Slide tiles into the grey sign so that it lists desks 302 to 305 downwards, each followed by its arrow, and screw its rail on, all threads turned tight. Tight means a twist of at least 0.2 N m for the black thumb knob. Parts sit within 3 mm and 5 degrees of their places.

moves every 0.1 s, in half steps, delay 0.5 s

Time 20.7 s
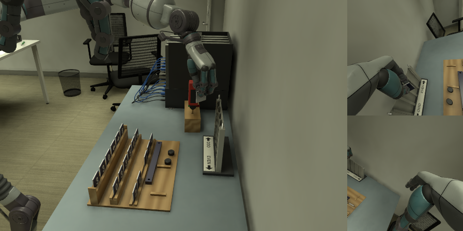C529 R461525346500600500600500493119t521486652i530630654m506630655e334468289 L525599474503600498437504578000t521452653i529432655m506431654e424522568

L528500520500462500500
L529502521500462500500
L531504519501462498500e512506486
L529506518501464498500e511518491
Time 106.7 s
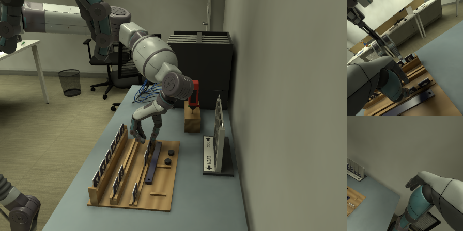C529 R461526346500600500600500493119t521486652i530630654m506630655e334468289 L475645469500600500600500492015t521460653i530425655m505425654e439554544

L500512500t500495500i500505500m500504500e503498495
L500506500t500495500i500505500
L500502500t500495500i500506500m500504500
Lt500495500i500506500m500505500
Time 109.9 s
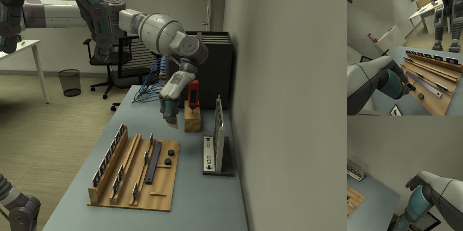C529 R461526346500600500600500493119t521486652i530630654m506630655e334468289 L499621466500600498550501586000t521453653i530433655m506431654e433546557

L527472497497462498500e489478516
L527472497498462499500
L526474498498462499500
L528472498500462497500
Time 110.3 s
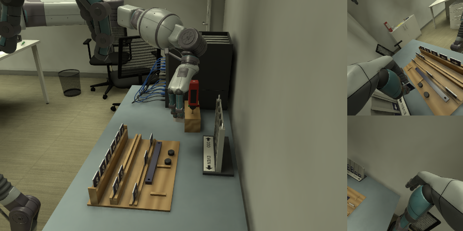C529 R461526346500600500600500493119t521486652i530630654m506630655e334468289 L505615466501600498524501597000t521453653i530433655m506431654e431543560

L528474498500462497500
L528474495498464499500e494464505
L527478497498464499500
L527478497498462499500
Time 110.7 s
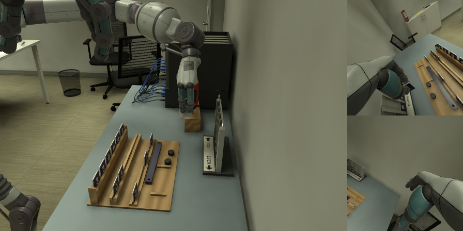C529 R461526346500600500600500493119t521486652i530630654m506630655e334468289 L512609465501600498492502600000t521453653i530433655m506431654e428537564

L527482497498462499500
L527484497498462499500
L527488497500462500500e505458486
L527492497500462500500e505452482
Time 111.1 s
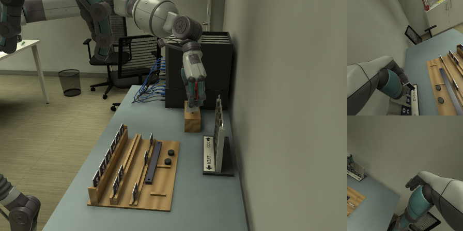C529 R461526346500600500600500493119t521486652i530630654m506630655e334468289 L517604465502600498468503595000t521453653i530433655m506431654e428532565

L528492495500462497500
L528494495500462497500
L528498498498462499500
L528500498500462500500
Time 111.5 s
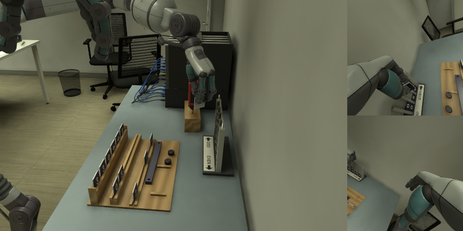C529 R461526346500600500600500493119t521486652i530630654m506630655e334468289 L523600464503600498442503582000t521453653i530433655m506431654e428525564

L528500498500462500500i499509497m500506497e512470469
L528502498501462498500e513474468
L528500495501462498500e517484465
L526504494500462500500e518490464
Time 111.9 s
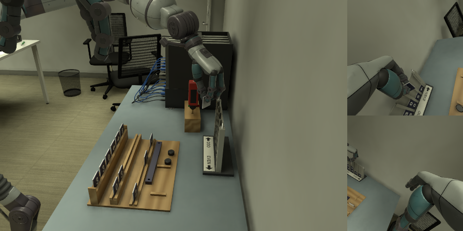C529 R461526346500600500600500493119t521486652i530630654m506630655e334468289 L529599463503600498422504562000t521453653i530433655m506431654e429516559

L527506497500464500500e517494465
L526508498500468497500e517500468
L518522498501472498500e516504470
L511526498500482500500
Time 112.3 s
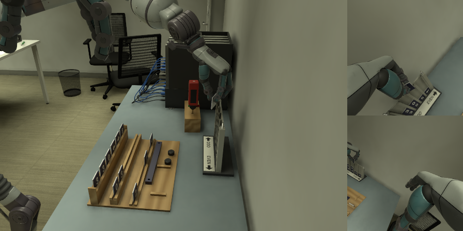C529 R461526346500600500600500493119t521486652i530630654m506630655e334468289 L536599463504600499407504538000t521453653i530433655m505432654e432510553

L508518499501492498500
L500520500
L500510500
hold
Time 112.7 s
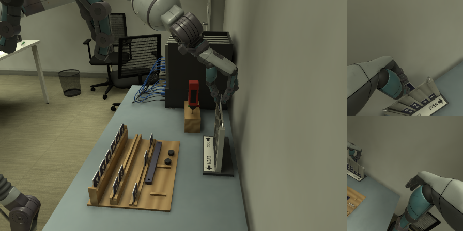C529 R461526346500600500600500493119t521486652i530630654m506630655e335469289 L541602463504600499401504511000t521453653i530433655m505432654e437510544

hold
hold
L499504502498498499500
L499508502497498500500
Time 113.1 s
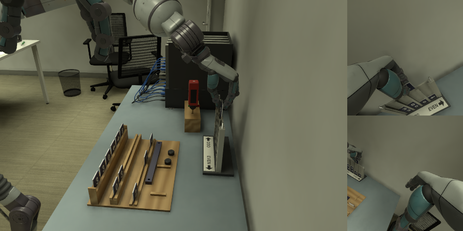C529 R461526346500600500600500493119t521486652i530630654m506630655e334469289 L542605462504600500400504507000t521453653i530433655m505432654e438512543

L499512502
L500512500498500499500
L500516500
L500518500
L500516500
L500514500
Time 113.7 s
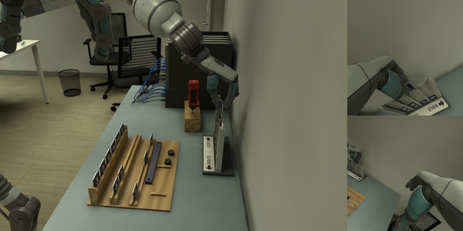C529 R461526346500600500600500493119t521486652i530630654m506630655e334469289 L542606463505600499400505506000t521453653i530433655m505432654e438512543

L500512500
L500510500
hold
L500502500
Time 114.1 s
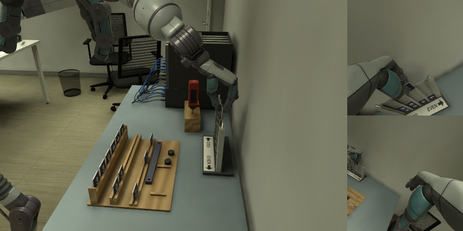C529 R461526346500600500600500493119t521486652i530630654m506630655e334469289 L542609463505600498400505506000t521453653i530433655m505432654e438514543

hold
hold
Lt501493498i500505498m500503499
L500502500t500499500i500501500m500501500
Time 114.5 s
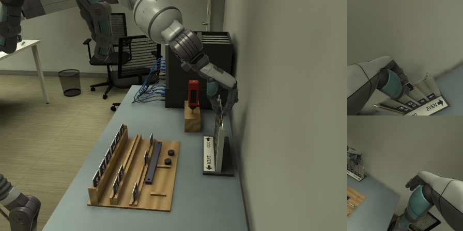C529 R461526346500600500600500493119t521486652i530630654m506630655e334469289 L542612463505600498400505506000t521453653i530433655m505432654e439516543

Lt500501500i500499500m500499500e501494496
hold
Lt500501500i500499500m500499500
Li500499500m500498500
Lt500505500i500495500m500495500
Lt500506500i500493500m500494500
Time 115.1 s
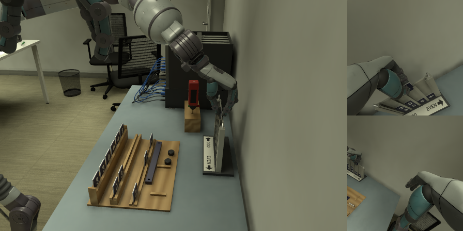C529 R461526346500600500600500493119t521486652i530630654m506630655e334468289 L542613463505600498400505506002t521454654i530432655m505431655e439516543

Lt500504500i500495500m500496500
hold
hold
Li500500499m501500500
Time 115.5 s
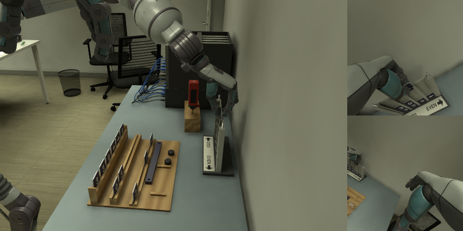C529 R461526346500600500600500493119t521486652i530630654m506630655e334468289 L542613462505600498400505506005t521455654i530430655m505430654e439516543

hold
hold
L500494500
L500484500
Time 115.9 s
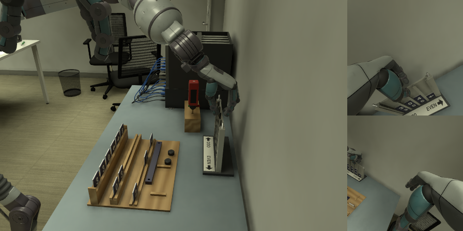C529 R461526346500600500600500493119t521486652i530630654m506630655e334468289 L542612463505600498400505506015t521460654i530425654m506424654e439515543

L497474500500504500500
L490466503500510500500
L484466506500520500500
L480476508500530500500e481486531
L476490510502536501500
L473496510502538501500
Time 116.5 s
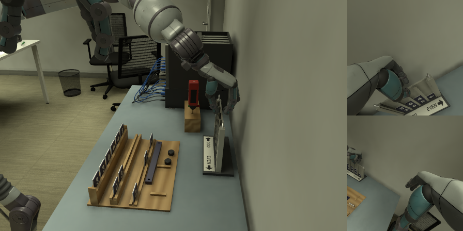C529 R461526346500600500600500493119t521486652i530630654m506630655e334468289 L542610463505600498400505507015t521460654i530425654m506424654e439515543

L471500509500538500500
L473500510500538500500
L473500510500538500500
L473500510502538501500
